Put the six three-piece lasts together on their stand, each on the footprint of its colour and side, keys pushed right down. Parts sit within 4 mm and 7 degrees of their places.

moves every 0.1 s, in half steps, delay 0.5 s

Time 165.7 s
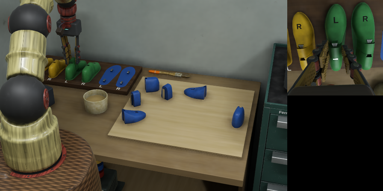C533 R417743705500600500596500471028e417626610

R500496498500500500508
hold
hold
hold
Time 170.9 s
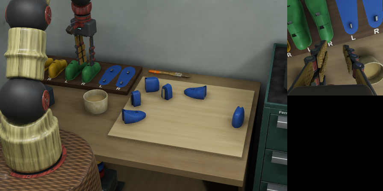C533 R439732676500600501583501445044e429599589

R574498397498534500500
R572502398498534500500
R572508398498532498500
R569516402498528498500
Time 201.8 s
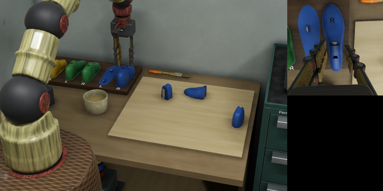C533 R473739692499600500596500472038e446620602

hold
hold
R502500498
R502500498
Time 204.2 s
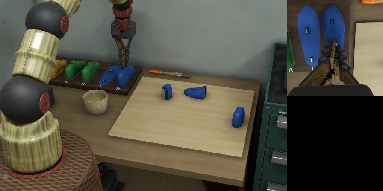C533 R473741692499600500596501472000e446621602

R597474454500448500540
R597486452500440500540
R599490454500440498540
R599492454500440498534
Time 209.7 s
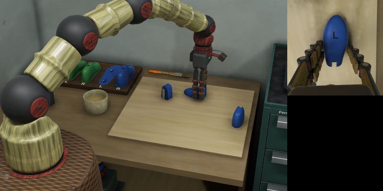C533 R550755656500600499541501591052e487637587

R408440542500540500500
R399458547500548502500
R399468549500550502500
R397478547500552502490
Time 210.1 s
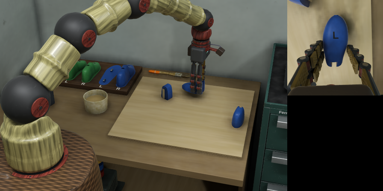C533 R545746659500600500544500590052e483629586

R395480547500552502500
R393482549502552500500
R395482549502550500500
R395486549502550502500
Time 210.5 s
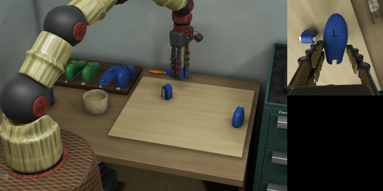C533 R525736669500600499570500572050e472620590

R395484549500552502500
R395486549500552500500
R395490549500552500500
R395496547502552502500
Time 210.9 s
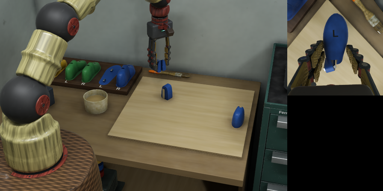C533 R504734679500600500591500542050e461617594

R397506547502550502500
R403520546502544502500
R412534543502534500500
R434548530502520500500
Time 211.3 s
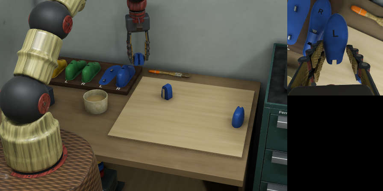C533 R483732690500600499600500506050e450617599

R457554517
R483546506502502502500
R496530499
R502510498
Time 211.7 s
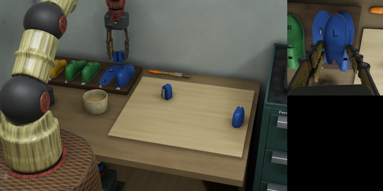C533 R462736700500600499597500475050e440623606

R503500496
hold
hold
hold
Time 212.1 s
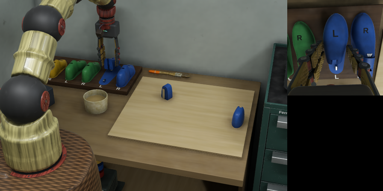C533 R457746702499600500596500471050e438630609

hold
R503496496
R504496497
hold
R503496496
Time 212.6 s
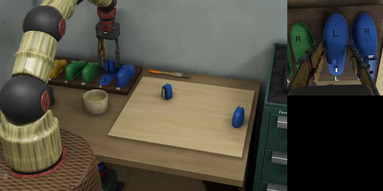C533 R457747702499600500596500472050e438630609

hold
hold
R501498494500502502500
R501502492497502504500
R501508494497502504500
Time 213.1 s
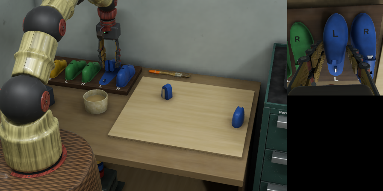C533 R457747702499600500596501472050e438630609

R501514496
R500514498
R501514496
hold
R501500496
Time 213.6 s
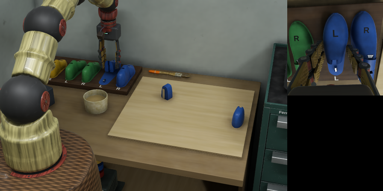C533 R457748702498600499596502470050e439631609

hold
hold
R501498496500500500511
hold
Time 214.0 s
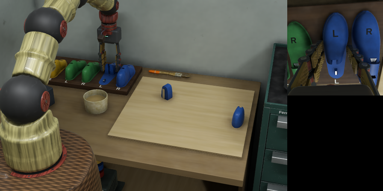C533 R457751702497600499595502470050e439633610

hold
hold
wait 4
R502486498
R502470498
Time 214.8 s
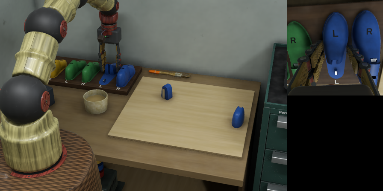C533 R457752701497600498595502470056e439633610

R505444495
R512418487
R534406472
R563416450
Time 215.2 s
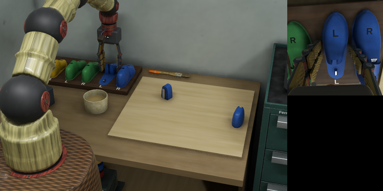C533 R457751702497600498595502470061e439633610

R585440433500502500500
R599462424
R601478422498502500500
R603488421498502500500
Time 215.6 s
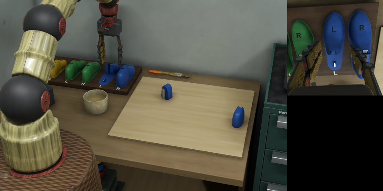C533 R460737700498600499596502470061e440623606

R603494421500504500500
R603500419
R603498421498504498500
R601500420
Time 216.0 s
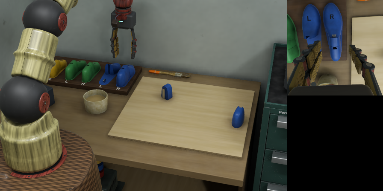C533 R479728685497600499595502469061e448612596

R601500420498502498500
R601500418500502498500
R601498420500504498500
R601498420
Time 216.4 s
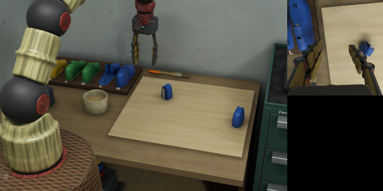C533 R500728669497600500594503467061e458607587

R599500420498502498500
R601500422498502498500
R599498422500504498500
R599500422500504498500
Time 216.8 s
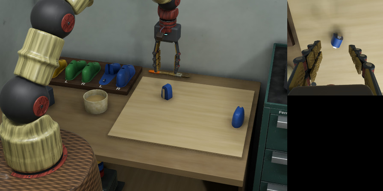C533 R521729653498600500594502465061e468605579

R599500420
R599504420498502498500
R599508422498504498500
R597514424
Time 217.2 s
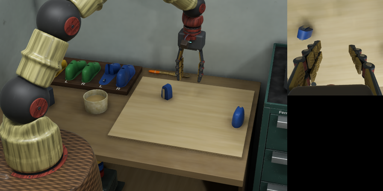C533 R542729637498600500593502464061e479607572

R588524431500502498500
R570532443
R545534462
R521528481
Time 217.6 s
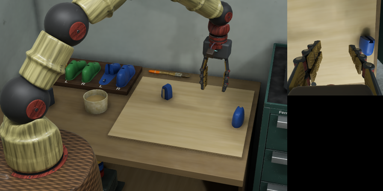C533 R563731621498600500592502462061e490611564

R507516493
R498506498
hold
R496496499500500498500
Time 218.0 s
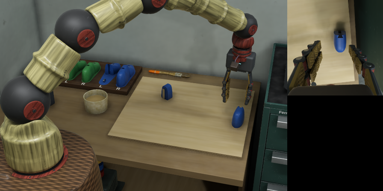C533 R578738609498600500592502461061e499619560

hold
hold
R498510500
R496526499
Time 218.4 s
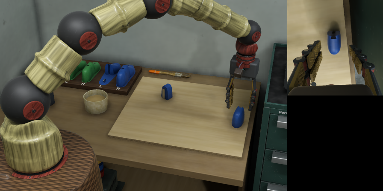C533 R579740608499600500592501461061e500621560

R496546499
R496550499500502500500
R496544497
R498524500
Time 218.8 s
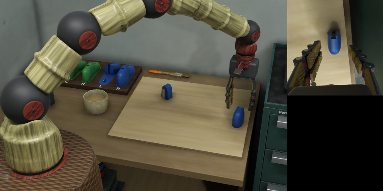C533 R579741608499600500592501461061e500621560

R498508498
hold
R498496498
hold
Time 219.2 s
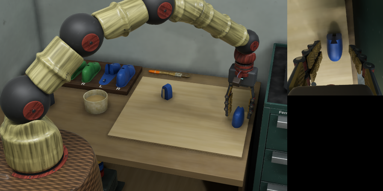C533 R579751608499600499592501460061e502627561

hold
hold
R494494499
hold
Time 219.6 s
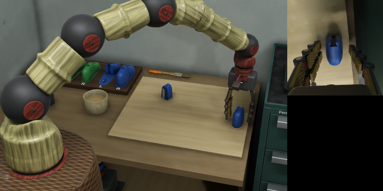C533 R579753608499600500592501460061e503628561

R494494499
R496496499
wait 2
R498496498500500500460
R498496498500500500460
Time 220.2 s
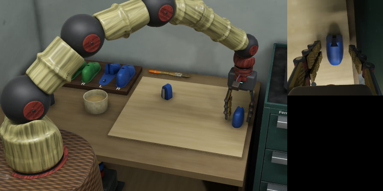C533 R579753608499600500592501460061e502628561

R498496498500500500460
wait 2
R496496499500500498460
R496496499500500498460
R496494499500500500460
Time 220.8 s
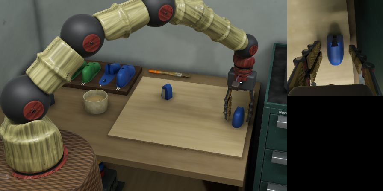C533 R579753608499600500592501460061e503628561

R498496498500500500490
R498496498500500500490
R498496498500500500490
hold
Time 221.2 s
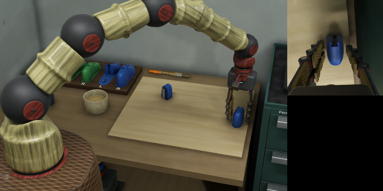C533 R579753609499600500592500460040e502627561

R496488499
R494470501
R481448510
R454426524
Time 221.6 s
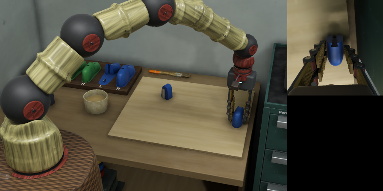C533 R579753608499600499592500460038e502628562

R424422541500498500500
R402432554
R391454560500496502500
R389468564
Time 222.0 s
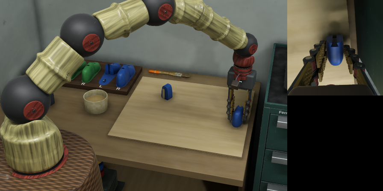C533 R578750609499600500592500460037e501624561

R387480566500496502500
R385484566
R383486565502496502500
R383486565502496502500
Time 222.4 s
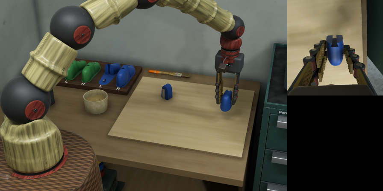C533 R563736618500600500592500461037e488611564

R385486566502496500500
R384486568500496500500
R385488566
R385488566502496502500
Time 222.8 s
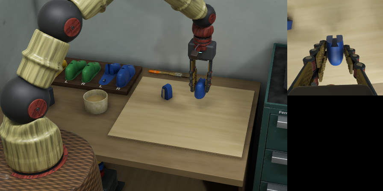C533 R540733632500600499593500463037e476604570

R385486566502496502500
R385486566
R385488566500496500500
R385490566
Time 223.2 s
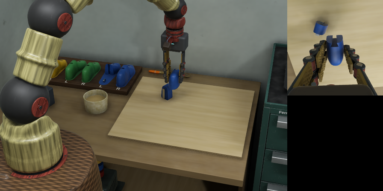C533 R516731646500600499594500466037e464601576

R385492566502496502500
R387496566502496502500
R389508564
R391524562502498500500
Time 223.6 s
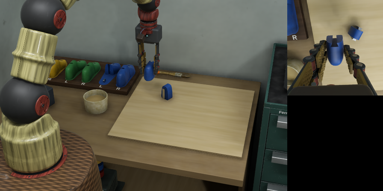C533 R493729660500600500595500468037e452600583

R406542552502498502500
R433556538
R463560521
R487548506
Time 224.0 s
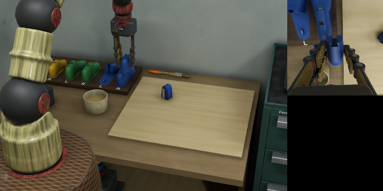C533 R469728674500600500596500471037e441603590

R500526500502500500500
hold
hold
hold
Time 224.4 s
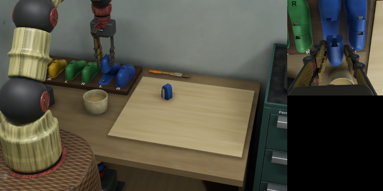C533 R452738684500600499596500472037e434612598

hold
hold
R504498497
R506498497
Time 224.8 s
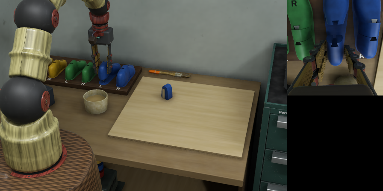C533 R451744685500600500596500472037e434614599

hold
hold
hold
R500502498
R500510498500502500500
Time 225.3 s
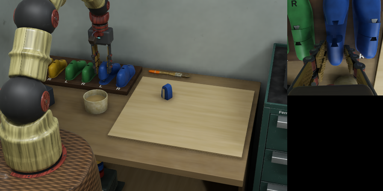C533 R451744685500600500596500472037e435614599

R500516498
R500514498
R500514498
R501512496
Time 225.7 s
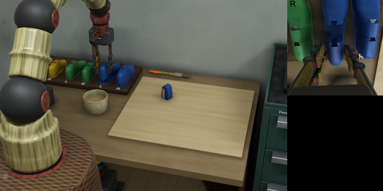C533 R451744685500600500596500472037e435614599

R503508496
hold
hold
R500498498500500500511
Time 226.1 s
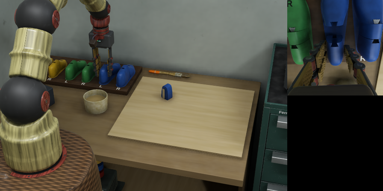C533 R451748685500600500596500471037e435617601

hold
Re503504510
hold
hold
hold
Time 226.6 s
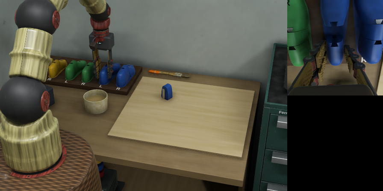C533 R451750685500600500596500471037e435617601

R503486496
R503470496
R504448497
R509428493
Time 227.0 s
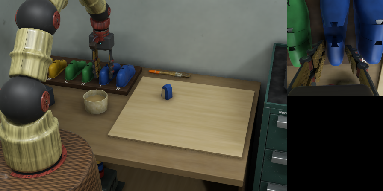C533 R451750685500600500596500471048e435617601

R530420484500504500500
R558428471500510500500
R584450459500516500500
R603468453500522500500
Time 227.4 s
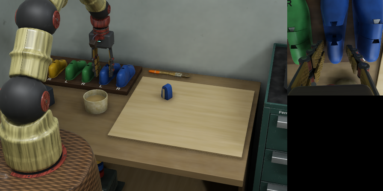C533 R452745685500600500596500471049e435614600

R612482446498526500500
R616492445498528500500
R616500445500528500500
R616506445500528500500
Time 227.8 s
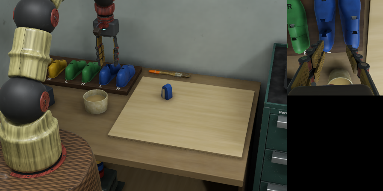C533 R462731680500600501594500465049e439605593

R614510444498528500500
R612516446498528498500
R601524451500522498500
R582530460500514498500
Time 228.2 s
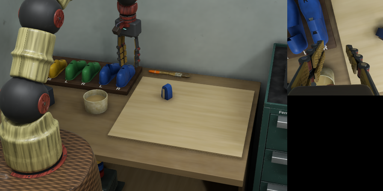C533 R485730669499600500585501448049e451603587

R556532473500508498500
R528528486
R509516495
R498504498
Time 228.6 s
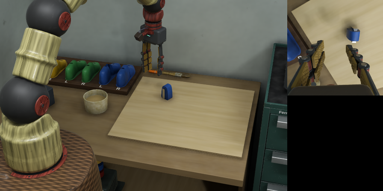C533 R508734659499600500574501433048e462606583

hold
R498496498500500500500
hold
hold
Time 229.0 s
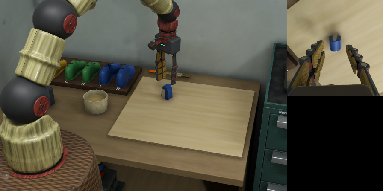C533 R516740655499600500572501430049e468610583

R498504500
R496514499
R496528497
R498534500
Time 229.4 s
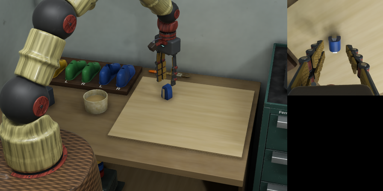C533 R516740655499600500572500430049e468610583

R498530498
R498518498
R498506498
hold
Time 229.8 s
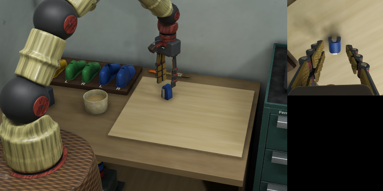C533 R516744655499600500572500430049e468612584

hold
hold
hold
R496496497
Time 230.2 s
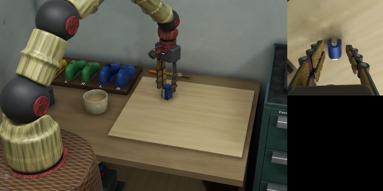C533 R516749655499600500572500430049e469615585

R494496497
R494496499
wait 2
R496496497
R496496497500500500460
R498496498500500500460
